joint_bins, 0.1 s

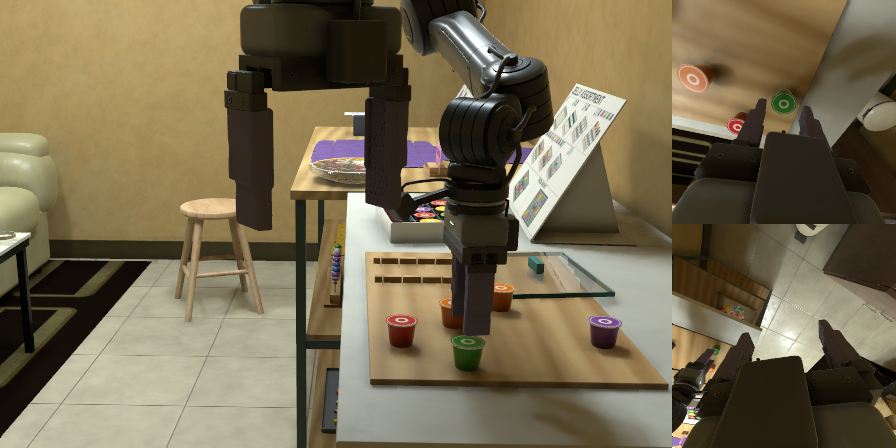R joints 82 24 -107 64 -68 2 131, 578 -213 278, 0 0 -100, 0 -100 0, 94. L joints 14 12 -33 70 -53 -68 139, 402 121 72, 0 0 -100, 85 -53 0, 49. Torso joints 681. Base. Camera 1000 -517 389, -78 58 -24, 60 80 1

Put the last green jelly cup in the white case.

128 128 128 128 128 128 128 255 129 128 125 126 132 131 126 133 128 128 128 128
